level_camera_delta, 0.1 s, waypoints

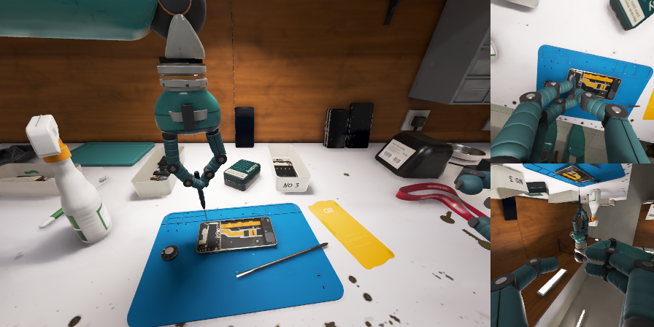R 220 115 142, -87 0 49, -49 1 -87, 33, tips 0 -26 130, 12 25 131, -12 24 131. L -81 174 263, 0 100 0, 97 0 26, 0, tips 0 9 145, 12 -7 147, -12 2 144. Base. Head -1 29. Camera 1047, 0 48 88, 100 0 0

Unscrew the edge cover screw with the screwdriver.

R500500500500500500501t500500500i500500500m500500500 L496500506500603500500t500487494i500518491m500504498 B501501500 E500497
